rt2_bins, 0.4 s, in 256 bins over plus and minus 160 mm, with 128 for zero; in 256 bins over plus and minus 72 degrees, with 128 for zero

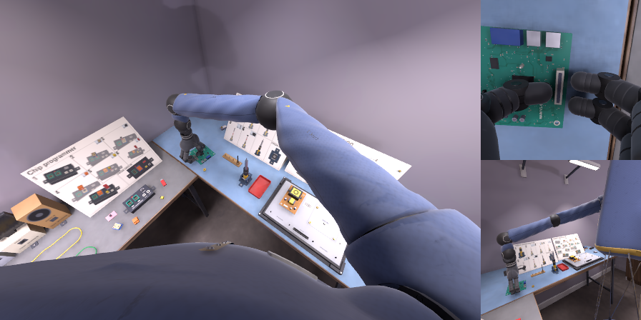R 622 423 795, -1 0 -100, -87 49 1, 18, tips 0 -21 159, 15 20 160, -15 19 160. Base. Head 14 54. Camera 128 19 1575, 56 14 -81, 24 -97 0

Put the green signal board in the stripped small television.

0 129 128 120 128 127 127 245 128 133 128 128 123 128 128 122 128 128 128 128 128 128
